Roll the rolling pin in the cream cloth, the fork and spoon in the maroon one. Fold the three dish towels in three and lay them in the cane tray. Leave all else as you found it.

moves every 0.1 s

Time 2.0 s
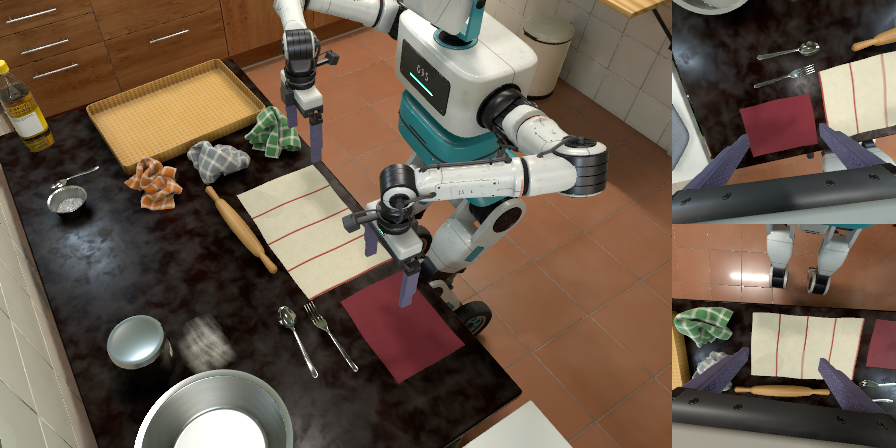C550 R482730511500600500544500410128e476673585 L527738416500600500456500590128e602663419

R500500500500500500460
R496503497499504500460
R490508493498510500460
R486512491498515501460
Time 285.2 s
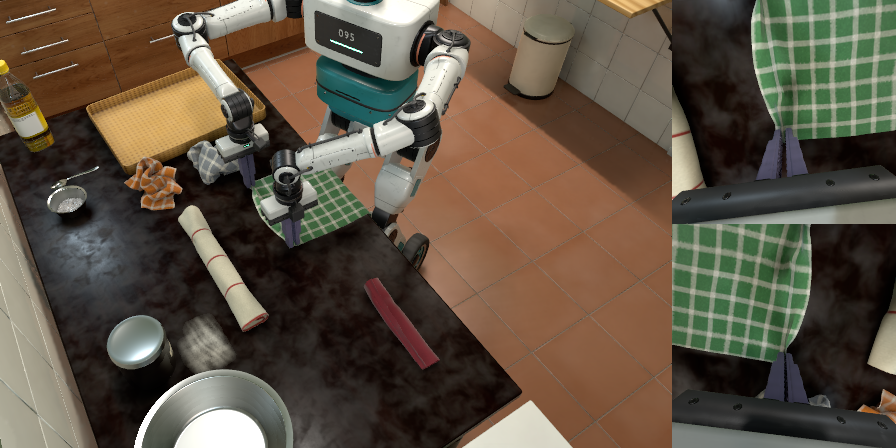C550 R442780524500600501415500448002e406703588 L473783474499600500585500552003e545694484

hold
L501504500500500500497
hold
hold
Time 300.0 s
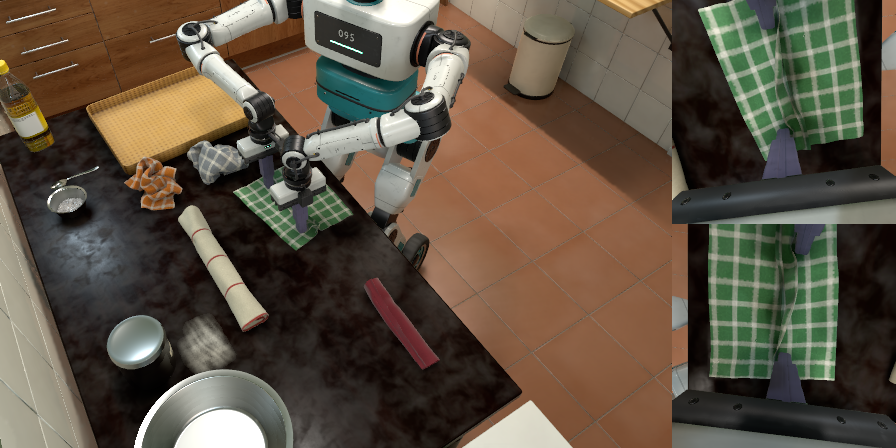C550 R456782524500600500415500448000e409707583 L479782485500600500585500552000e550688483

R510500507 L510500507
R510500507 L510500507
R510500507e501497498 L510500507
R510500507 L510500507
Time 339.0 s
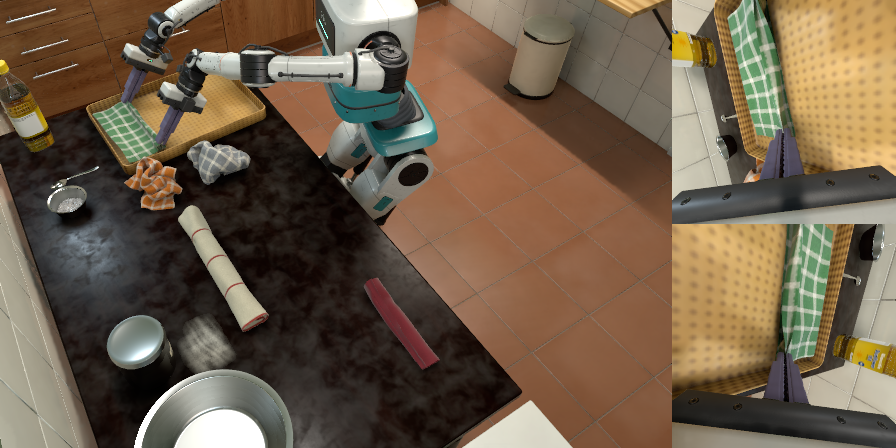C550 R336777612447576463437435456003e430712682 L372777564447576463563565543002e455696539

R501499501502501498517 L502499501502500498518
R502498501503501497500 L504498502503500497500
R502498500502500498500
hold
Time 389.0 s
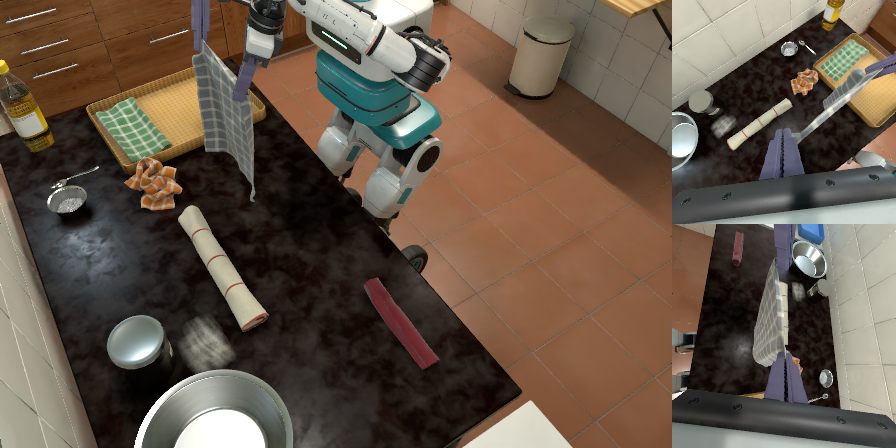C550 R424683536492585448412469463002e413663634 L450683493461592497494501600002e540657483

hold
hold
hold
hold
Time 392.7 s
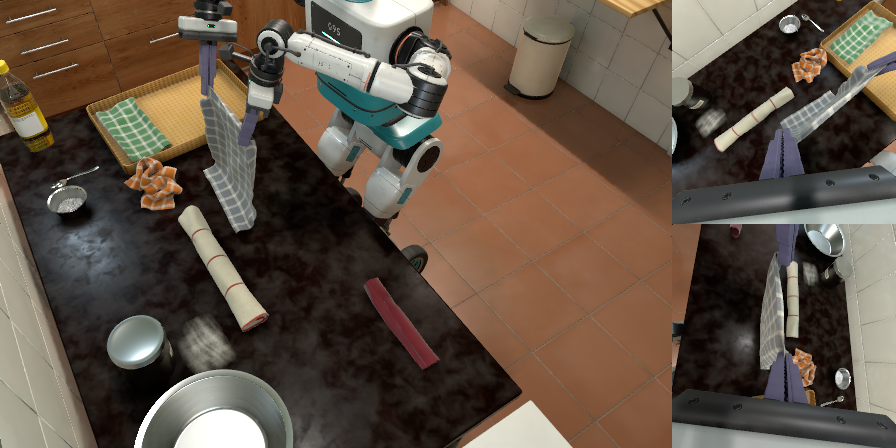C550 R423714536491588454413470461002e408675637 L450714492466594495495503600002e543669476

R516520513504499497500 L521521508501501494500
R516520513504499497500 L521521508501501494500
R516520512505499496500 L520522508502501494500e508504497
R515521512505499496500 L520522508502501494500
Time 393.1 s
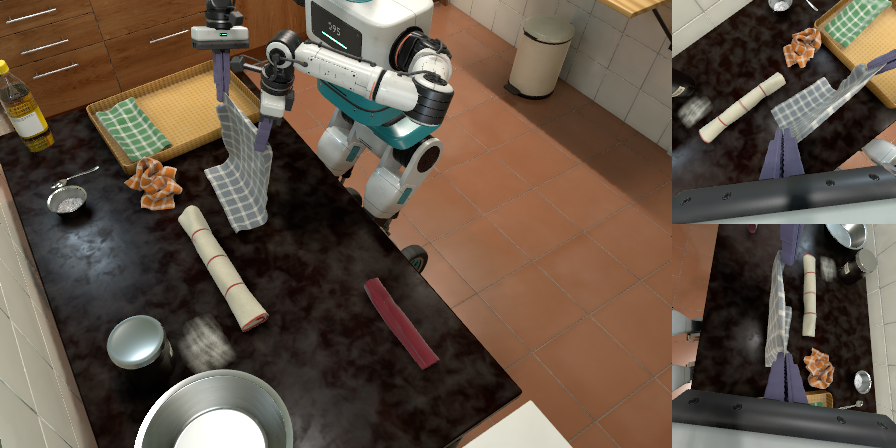C550 R431723541497591459413477457002e407678637 L457723497473596499496500600002e546671475

R515521512505499496500 L520522508502501494500
R516521513504499496500 L521522509502501494500
R516521512504499497500 L521522508502501494500
R516521512505499497500 L521522508502502494500
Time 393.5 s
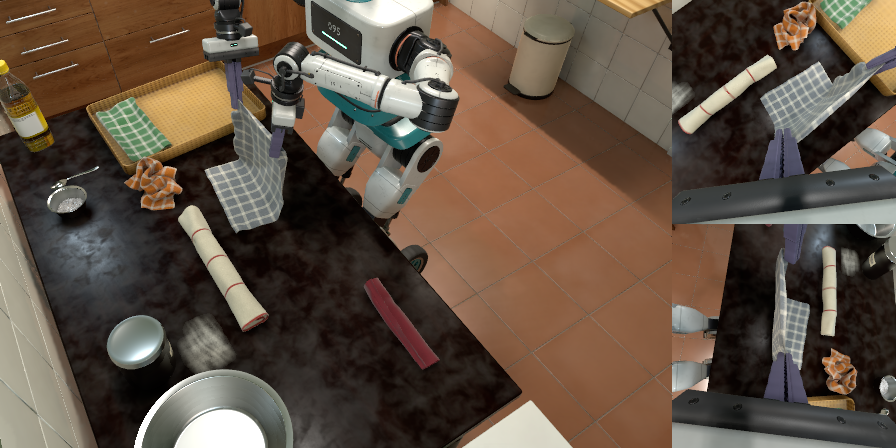C550 R438731545502593464413484454002e406681637 L464731501478598503497496600002e549675473

R516521512505498496500 L520522508502502493500
R516521513505499496500e499505500 L520522509502502493500
R515521513505499496500 L520522509502502494500
R516520512505498496500 L521522508502501494500
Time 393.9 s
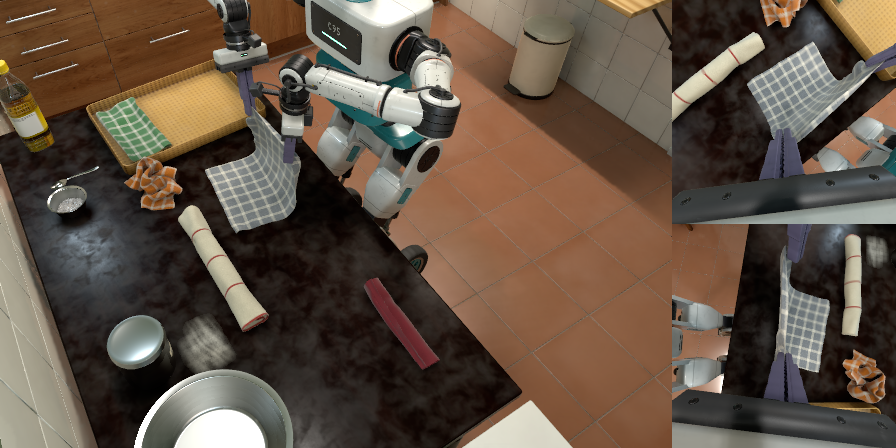C550 R445740550508595470413492451002e406684636 L472740506486599508498492600002e551678472

R516521512505499497500 L520522508503501494500e506505498
R516521512505499497500 L520521509503502494500
R517521513505499496500 L521521509502502494500
R516521513504499496500 L520521509502502494500
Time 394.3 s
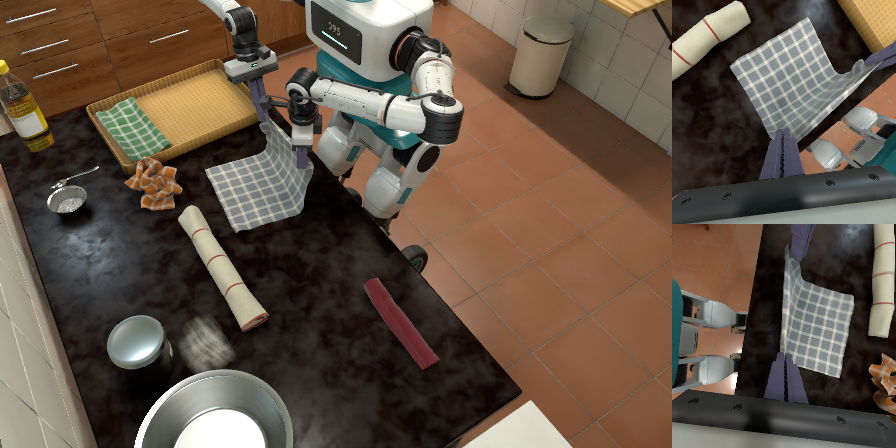C550 R454750555515596478414502448002e405688635 L481750511494599513498487599002e553681471

R516521512504499496500 L520521509502502494500
R516521512505499496500 L520521509502502494500
R517521513505499497500 L520521509502502494500
R517521513505499497500 L521521509502502494500
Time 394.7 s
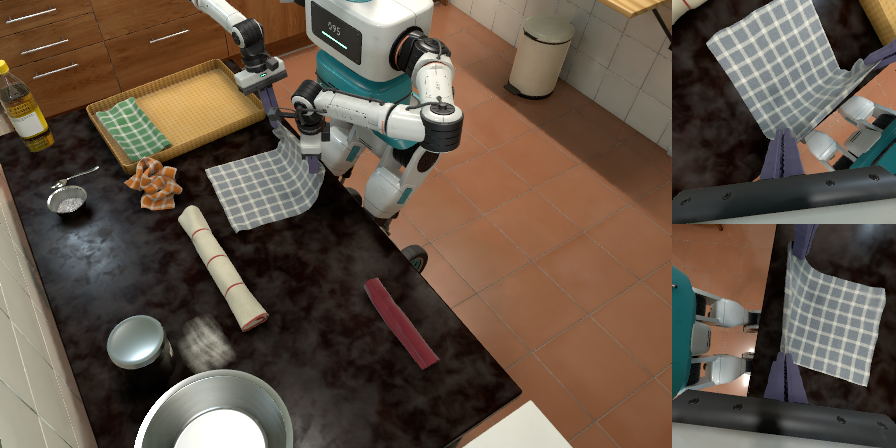C550 R461758560521596484416510447002e405692633 L488759515502598518498483598002e554685470

R517520512505499496500 L521521509502502494500
R517520512505498496500 L520520509503502495500
R517520513504498497500e500510495 L521520510503502495500
R518520513504499497500e501510495 L521520510502501495500
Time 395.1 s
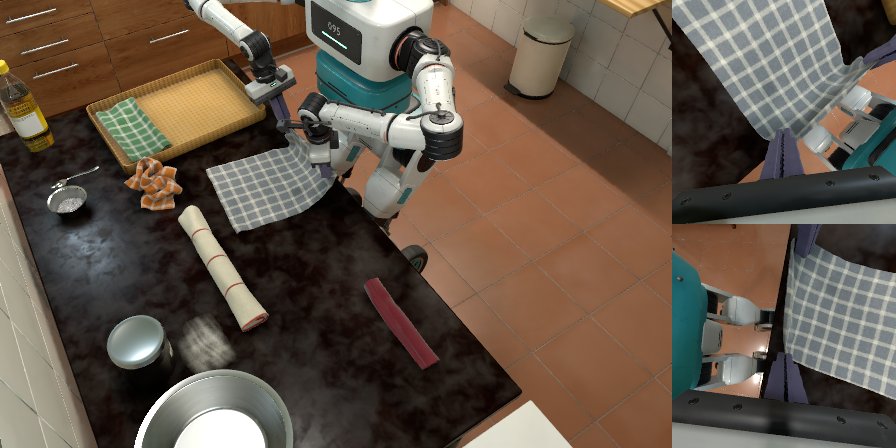C550 R468766564527596490418518446002e405697630 L495766519508597522498478598002e555689470

R518520513504500496500e501511496 L521520510502502495500e500506500
R517520513504499496500 L521520510502502495500
R516518512503499497500 L519517509502502495500
R510512508 L513511505
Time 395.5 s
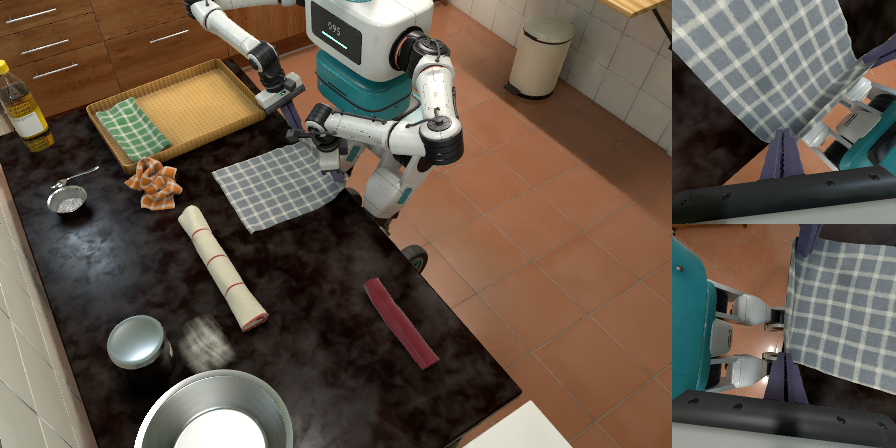C550 R477775569533594496420526446002e406703628 L504775525516595525497475597002e555693469

R503504504501500500500
L503501499
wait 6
R500500500500500500500 L500500500500500500500
hold
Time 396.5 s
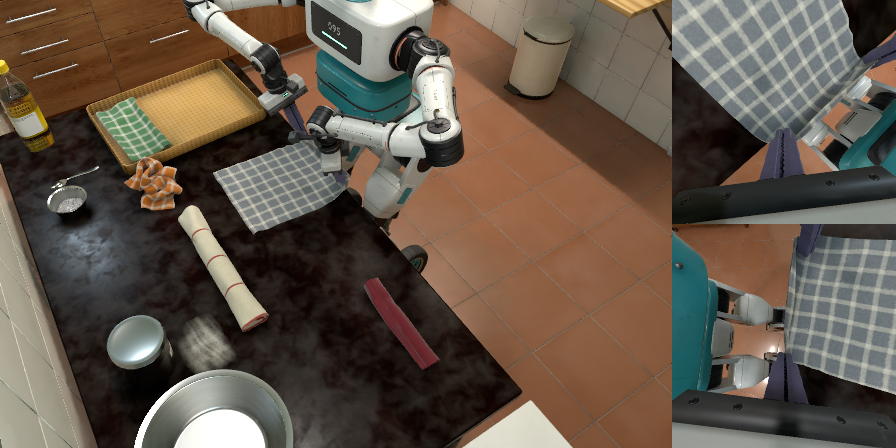C550 R478776570533594496420526446002e406703628 L505776525516595526497474597002e555693469

hold
hold
R500500500 L500500500500500500500
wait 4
R500500500500500500540 L501500500500501500540
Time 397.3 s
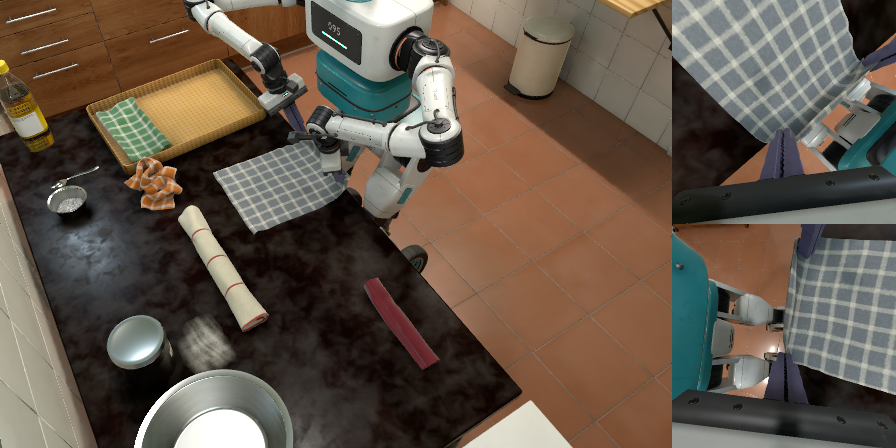C550 R478776569533594496420526446002e406703628 L504776526515595526496474596002e555693469

R500500500500500500540 L501500500500501500540
R500500500500500500540 L501500499500501500540
R500500500500500500540 L501500499500501500540
L501500500500500500525
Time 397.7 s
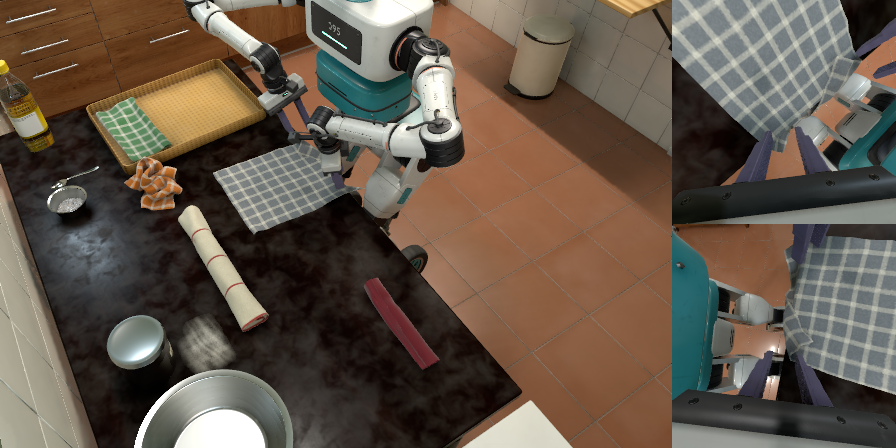C550 R478776570533594497420526445042e406703628 L504776525516595526497474596042e556693469

hold
hold
hold
hold
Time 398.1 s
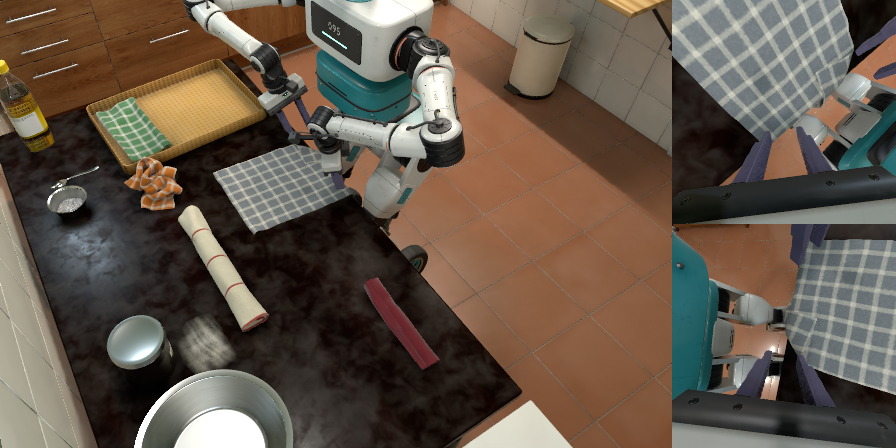C550 R478776570533594497420526445046e406703628 L504776525515595526497474596046e556693469

hold
hold
hold
hold
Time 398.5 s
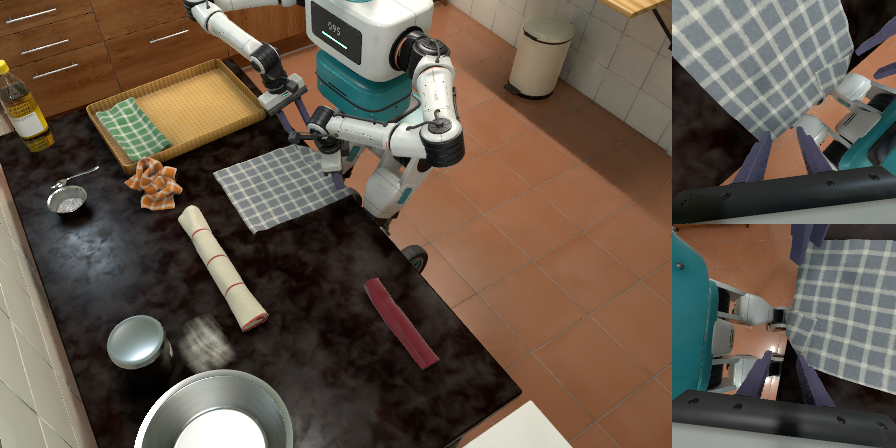C550 R478776570533594497420526445046e406703628 L504776525515595526497474596046e556693469

hold
hold
hold
R500489500502501502500 L503488497498508500500
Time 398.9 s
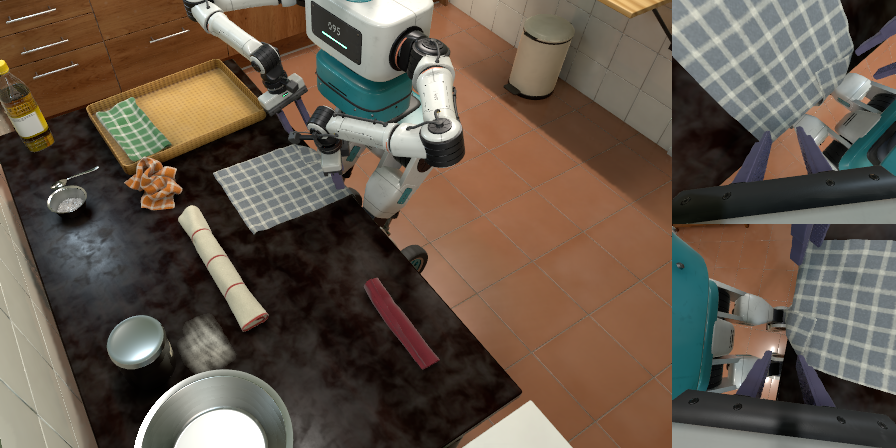C550 R478775570533594497420526446046e406703628 L505776525516595526498474597046e556693469

R499479500503501504500 L506477494497515501500
R499481500502500505500 L505479494498516503500
R499488499502500505500 L502486494498515504500
R498492497502500505500 L500492494498515504500
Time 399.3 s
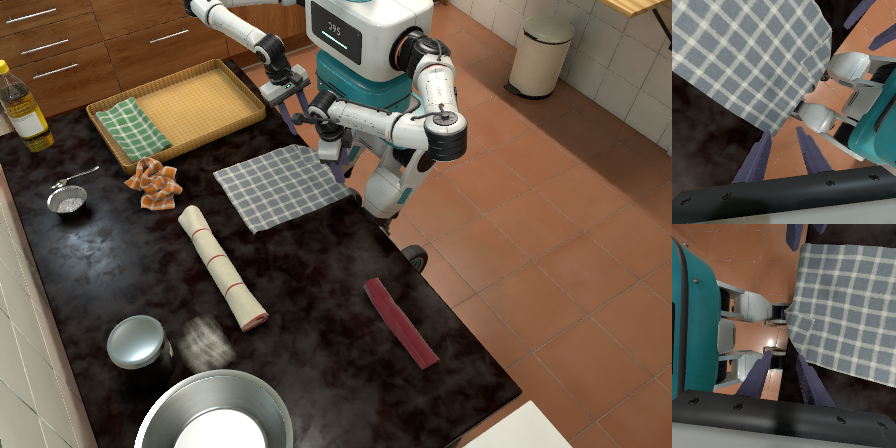C550 R477768569526597500418522447046e407697623 L506768522516597518523479595046e557690469

R496495496501501505500 L499495494498515504500
R496496496500501505500 L498497493498515505500
R495497497500500505500 L496497493498515505500
R494498496500500505500 L495498493498515505500
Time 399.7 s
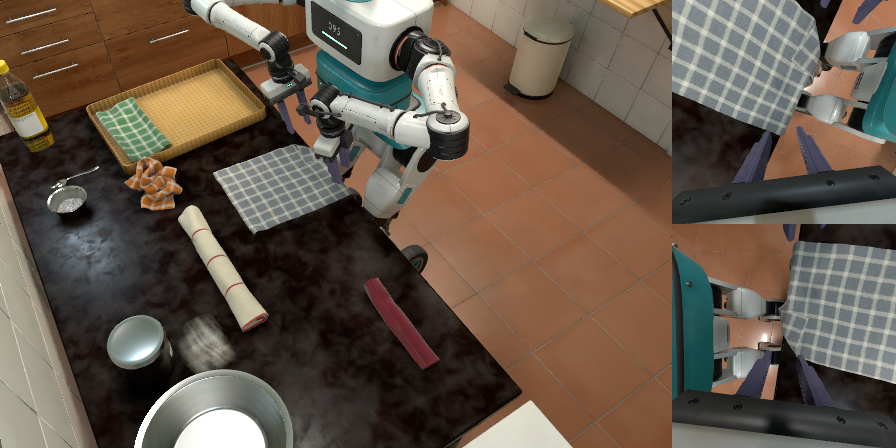C550 R475766568519598500416516448046e408694619 L505766520513598512545484588046e558689470

R493499496501501505500 L495498493498515504500e501495500
R493499496501501505500 L495499493498514504500
R494500495500500505500 L494500494497514505500
R494502495500500505500 L494502494497515505500
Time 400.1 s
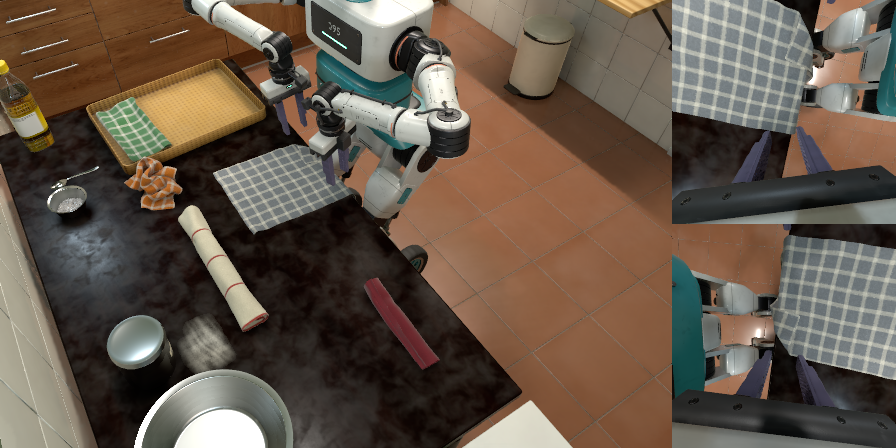C550 R472766566511599501415510449046e409691615 L502766517508600506565491576046e558688470

R493505496500500505500 L495505494497515504500
R493508496499500505500 L495509494497515503500
R493511496499500505500 L494512494497515503500
R493514496500500505500 L493514494497514504500
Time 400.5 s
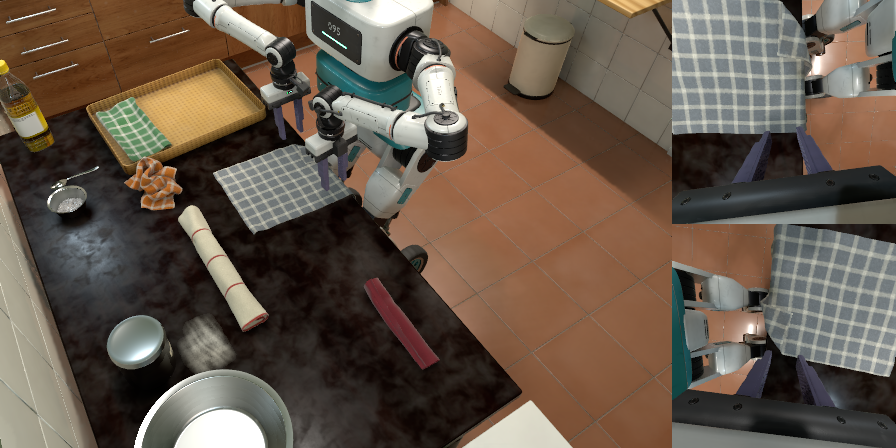C550 R470769564504600501414504449046e410691612 L500769514504600501579496561046e557689470

R493514496500500505500 L494514495497513504500
R496509497 L497509497498508502500
R499503499
hold
L500500500500500500500
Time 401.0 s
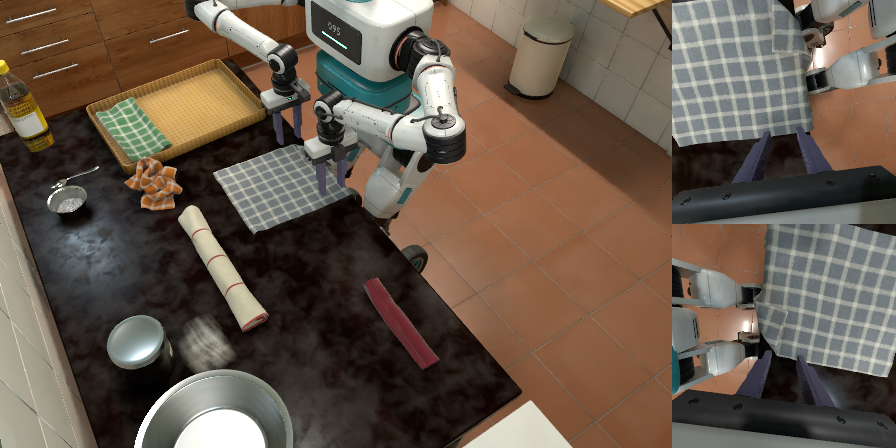C550 R468773563500600501414500449046e411692610 L499773513500600498586501551046e557691469

hold
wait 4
R488500494499501500500 L487500492
R477500487 L475500485501501500500e486496501
R473501485 L471500484
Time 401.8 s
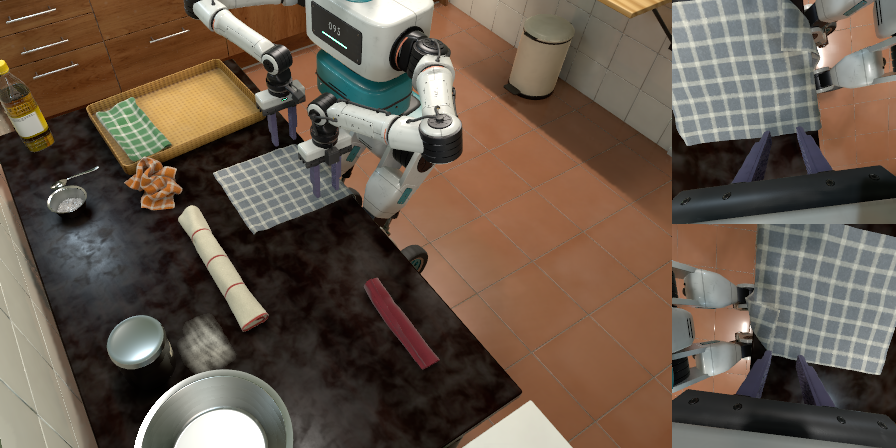C550 R463773560500600500414500449046e410692612 L493773510501600498586500550046e554691470

R474501486500501500500 L472500484
R475501486 L474501485501501501500
R475501486e498498505 L474501485
R476501487500501500500 L475502486
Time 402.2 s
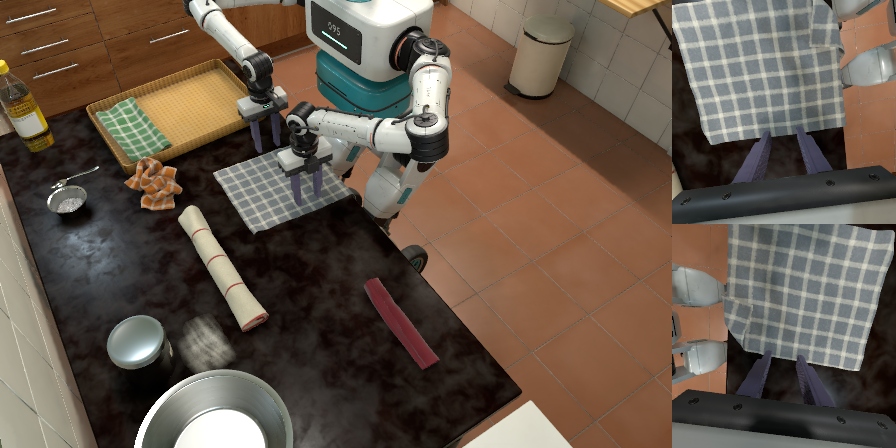C550 R452774554500600500413500450046e409693615 L481774503500600500587500549046e547691470

R477502487 L477503487
R478509488499501501500 L478508487500500501500
R480513489 L480513488
R488510493 L488510493
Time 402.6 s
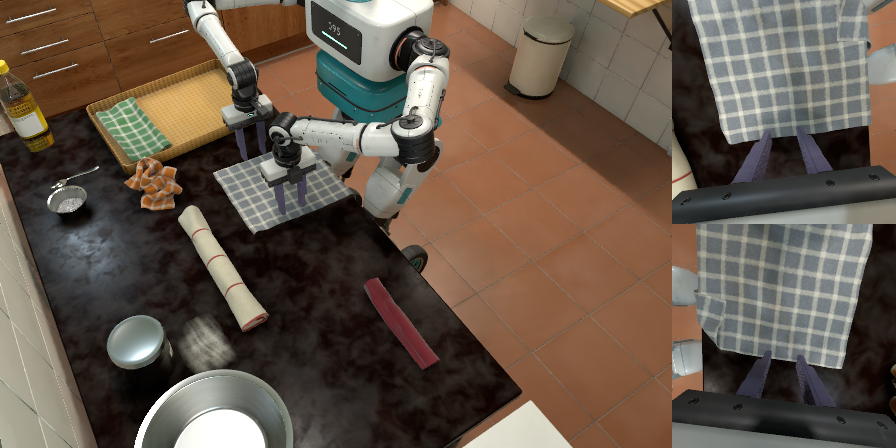C550 R442777549500600500413500451046e409695615 L472777498500600500587500549046e540693471

R497503498500500500500
hold
L500499499500500500500
L500500499
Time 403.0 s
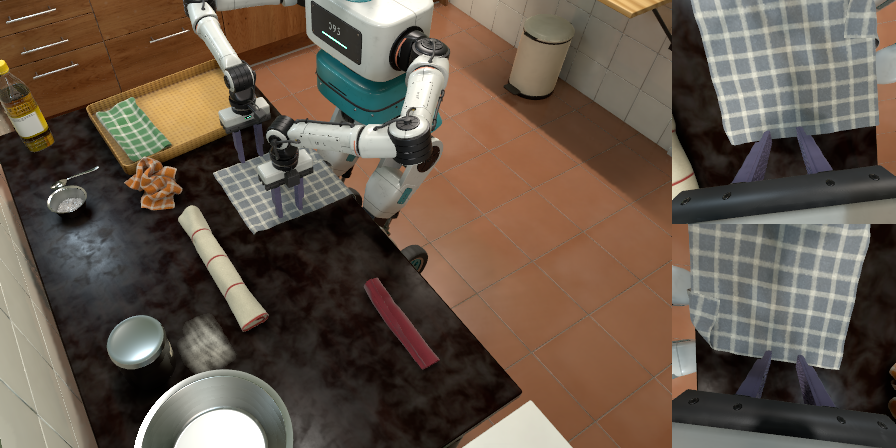C550 R441778549500600500413500451046e409695615 L471778497500600500587500549046e539694471

L500500500
R500500500
hold
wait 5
R500505500 L499505500
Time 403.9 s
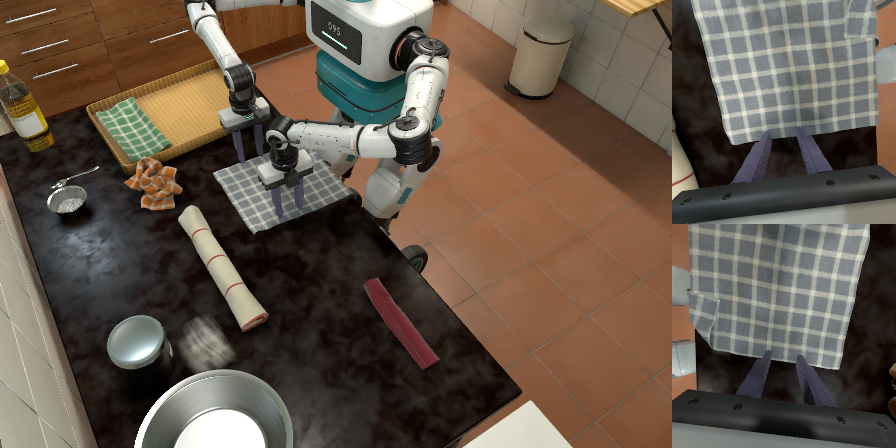C550 R441778549500600500413500451046e409695615 L471778497500600500587500549046e539694471

R500509499 L499509500
R499511499 L499511500e496500501
R499510500 L499510500e496501501
R500506500 L499506501
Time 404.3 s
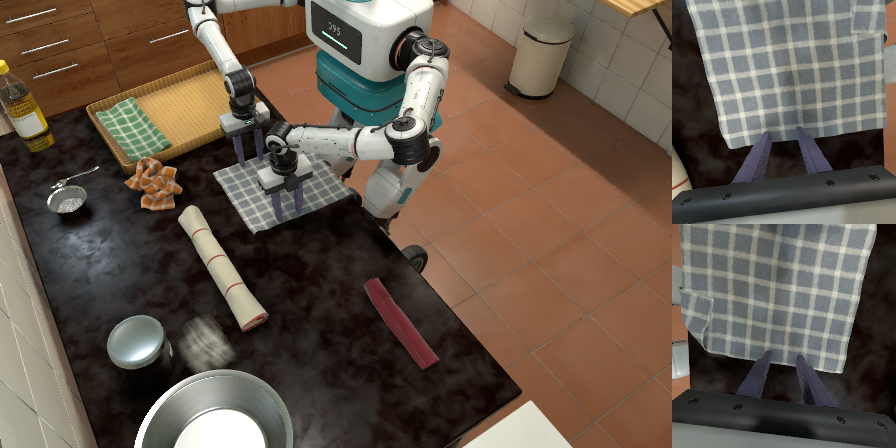C550 R441782548500600500413500451046e409697614 L470782497500600500587500549046e538695472

hold
hold
hold
R500501500 L500501500
R499502500 L500502500
hold
R500503500 L500503500
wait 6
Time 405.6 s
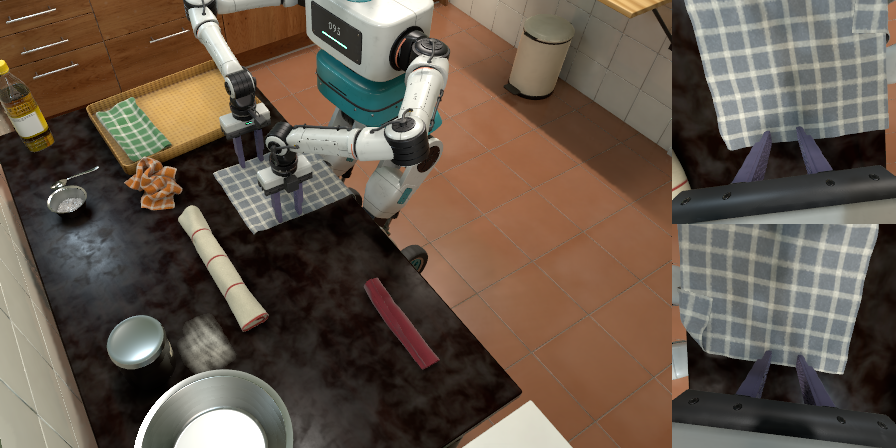C550 R441783548500600500413500451046e409698614 L470783497500600500587500549046e538695472

R500503500500499500492 L500503500500501500492
hold
L500502500500500500500
hold
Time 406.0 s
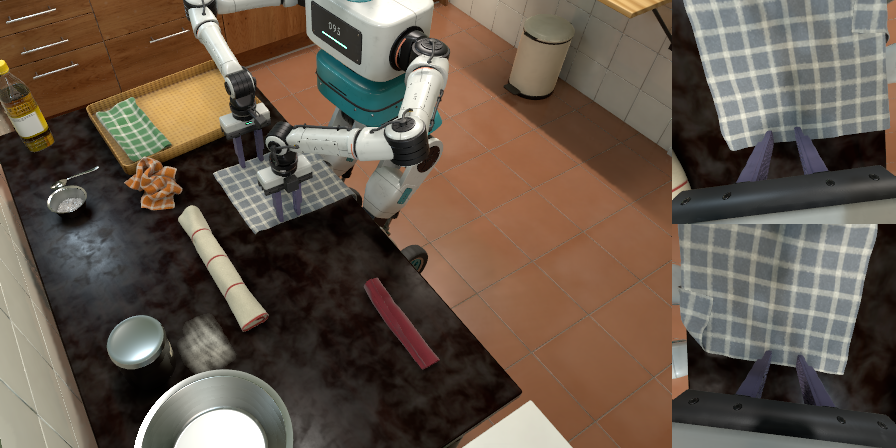C550 R441783548500600500413500451042e409698614 L470783497500600500587500549038e538695472

L500503500500500500492
R499503500500500500492
L500503500500500500492
R499503500500500500492
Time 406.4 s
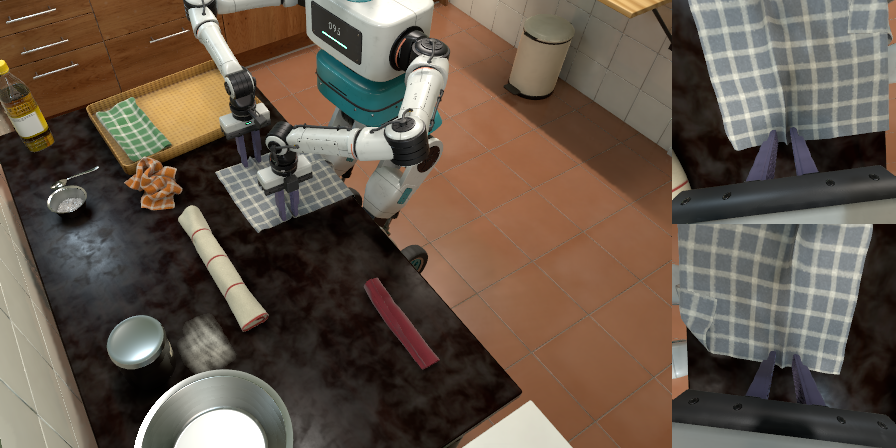C550 R441783548500600500413500451023e409698614 L470783497500600500587500549024e538695472

L500503499500500500492
R500503500500501500492
L501502499500500500493
R500503501501500500494
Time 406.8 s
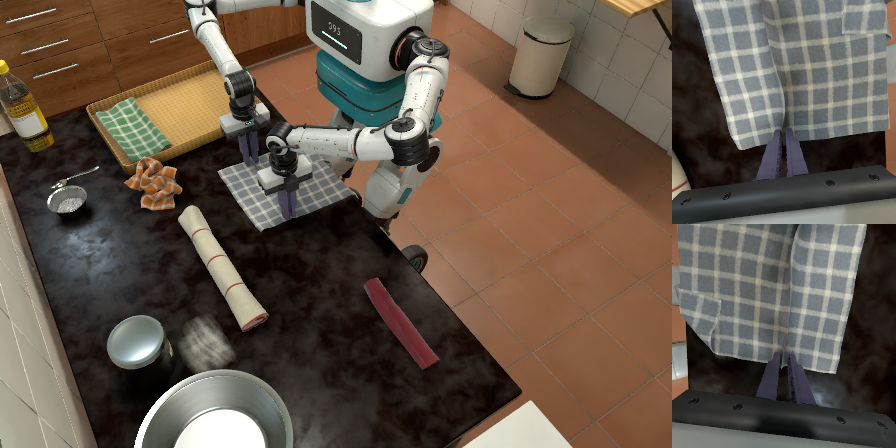C550 R441783548500600499413500451015e409698614 L470783497500600500587500548008e538695472

L500503499500500500497
R499503500500500500497
L500503499500500500497
R499503500500500500497
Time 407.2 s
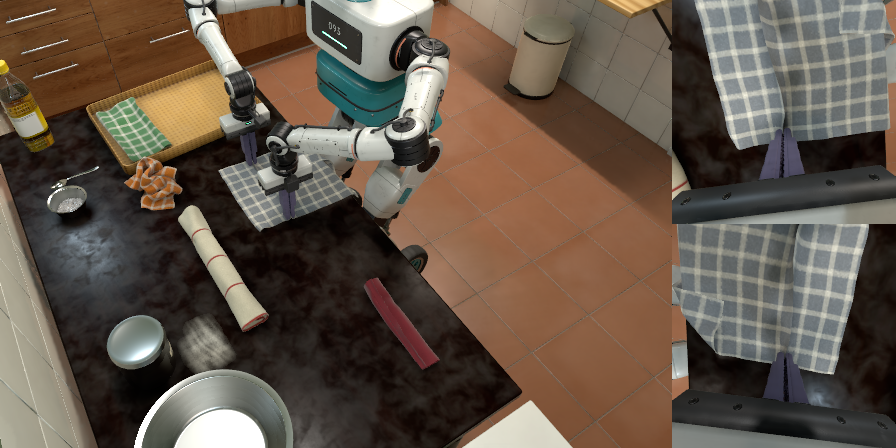C550 R441783548500600500413500451003e409698614 L470783497500600500587500548002e538695472

hold
hold
R499504500
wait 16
R499488501500499502500 L500488499499499501500
